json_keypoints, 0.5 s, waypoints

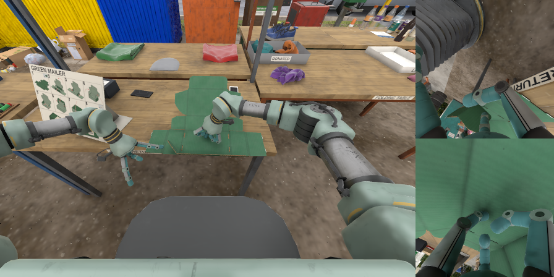R 584 10 818, 18 30 -94, -97 20 -12, 10, tips 0 1 146, 16 10 108, -17 9 108. L 433 284 816, -15 -37 -92, 42 82 -40, 142, tips 0 -29 106, 93 -53 131, -92 -53 133. Base. Head 0 50. Camera 99 1 1378, 64 0 -77, 0 -100 0
{"right": {"points": [562.7, -26.0, 929.9, 598.6, 7.3, 819.3, 569.7, 13.4, 815.8], "thumb": [0.0, 0.6, 145.8], "index": [16.2, 9.9, 107.9], "middle": [-16.5, 9.4, 108.3]}, "left": {"points": [451.0, 328.4, 926.0, 467.6, 349.8, 783.7, 399.3, 217.7, 848.2], "thumb": [0.0, -28.6, 106.2], "index": [92.9, -53.4, 130.6], "middle": [-91.6, -53.1, 133.3]}, "base": [0.0, 0.0, 0.000], "head": [0.001, 0.872]}

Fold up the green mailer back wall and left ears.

{"right": {"points": [562.3, -25.4, 917.9, 601.6, 6.2, 807.3, 563.9, 14.1, 803.0], "thumb": [0.0, -13.7, 152.9], "index": [16.2, 9.9, 107.8], "middle": [-16.6, 9.4, 108.2]}, "left": {"points": [531.9, 330.8, 921.8, 547.7, 358.4, 780.5, 491.2, 218.6, 839.8], "index": [94.9, -54.5, 129.0], "middle": [-95.4, -55.0, 128.5]}}
